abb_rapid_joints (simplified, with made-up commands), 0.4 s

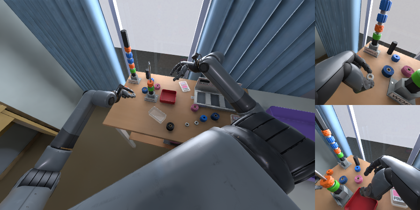R joints -14 51 17 125 68 -63 51, 506 -349 152, 14 67 -73, 93 -33 -13, 21, tips 17 21 124, 26 72 125, 6 44 74, -13 40 66. L joints 33 25 -38 87 -140 49 -116, 579 -89 50, -5 -69 -73, -99 -7 13, 8, tips 17 -28 124, 25 -61 125, 6 -44 70, -13 -41 62. Torso joints 596. Base. Head -27 56. Camera 113 -33 578, 50 -26 -83, -46 -89 0
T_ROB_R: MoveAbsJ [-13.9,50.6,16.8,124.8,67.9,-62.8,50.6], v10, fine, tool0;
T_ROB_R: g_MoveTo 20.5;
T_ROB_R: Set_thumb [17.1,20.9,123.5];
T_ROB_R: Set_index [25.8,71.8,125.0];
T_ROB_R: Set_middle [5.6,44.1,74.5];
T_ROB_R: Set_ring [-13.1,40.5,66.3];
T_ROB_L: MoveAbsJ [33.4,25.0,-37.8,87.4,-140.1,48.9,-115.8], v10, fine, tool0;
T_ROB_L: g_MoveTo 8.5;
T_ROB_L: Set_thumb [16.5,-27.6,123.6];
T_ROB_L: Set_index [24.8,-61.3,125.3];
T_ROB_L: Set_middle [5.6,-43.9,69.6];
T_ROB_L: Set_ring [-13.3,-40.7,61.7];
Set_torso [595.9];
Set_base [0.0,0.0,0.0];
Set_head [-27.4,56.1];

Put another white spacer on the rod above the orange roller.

T_ROB_R: MoveAbsJ [-13.9,50.6,16.7,124.8,67.8,-62.8,50.5], v10, fine, tool0;
T_ROB_R: g_MoveTo 20.6;
T_ROB_R: Set_thumb [17.2,20.8,123.5];
T_ROB_R: Set_index [26.1,71.1,124.9];
T_ROB_R: Set_middle [5.6,44.1,74.3];
T_ROB_R: Set_ring [-13.2,40.2,65.9];
T_ROB_L: MoveAbsJ [39.3,22.9,-36.3,95.9,-142.4,61.5,-108.0], v300, fine, tool0;
T_ROB_L: g_MoveTo 0.0;
T_ROB_L: Set_thumb [17.7,-31.8,122.9];
T_ROB_L: Set_index [24.7,-57.2,124.3];
T_ROB_L: Set_middle [5.6,-43.9,70.0];
T_ROB_L: Set_ring [-13.2,-41.4,61.0];
Set_torso [596.7];
Set_head [-27.3,56.1];
